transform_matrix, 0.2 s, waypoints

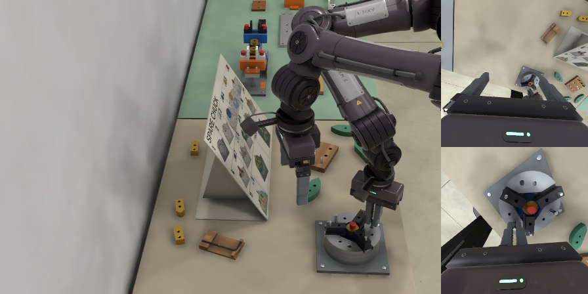R 272 -45 86, 0 0 -100, 74 -67 0, 6. L 506 82 367, 0 0 -100, 0 -100 0, 110. Base. Camera 757 979 1161, -10 -79 -61, -98 16 -5
right matrix: 0.672 0.741 0.000 0.272 0.741 -0.672 -0.001 -0.045 -0.001 0.001 -1.000 0.086; gripper: 0.006
left matrix: 1.000 0.000 -0.002 0.506 0.000 -1.000 0.001 0.082 -0.002 -0.001 -1.000 0.367; gripper: 0.110
base: 0.000 0.000 0.000

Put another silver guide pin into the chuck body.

right matrix: 0.672 0.740 0.000 0.272 0.740 -0.672 0.001 -0.046 0.000 -0.001 -1.000 0.080; gripper: 0.000
left matrix: 1.000 0.000 -0.002 0.506 0.000 -1.000 0.001 0.081 -0.002 -0.001 -1.000 0.367
